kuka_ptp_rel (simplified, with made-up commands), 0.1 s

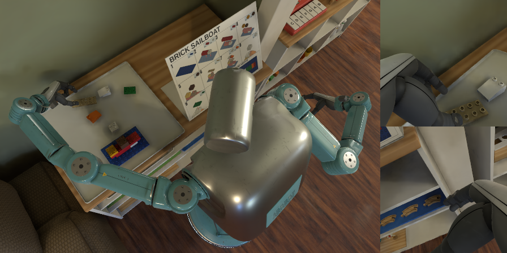R joints -53 -2 83 113 120 -93 -5, 77 -421 739, 26 79 -55, 76 -52 -40, 96, tips 15 -12 123, 21 106 124, 4 106 125. L joints 112 36 -85 35 132 -76 -23, 720 269 839, -28 -50 -82, -87 50 0, 23, tips 15 -20 124, 15 -74 126, 6 -44 74. Torso joints 79. Base. Camera 99 328 1823, 22 -29 -93, -69 -72 6

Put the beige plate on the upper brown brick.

R: PTP_REL {A1 0.02, A2 0.00, A3 -0.02, A4 -0.07, A5 -0.02, A6 -0.02, A7 -0.06}
L: PTP_REL {A1 -1.14, A2 0.75, A3 -0.28, A4 2.22, A5 0.34, A6 1.55, A7 0.37}
L: GRIP(23.9)
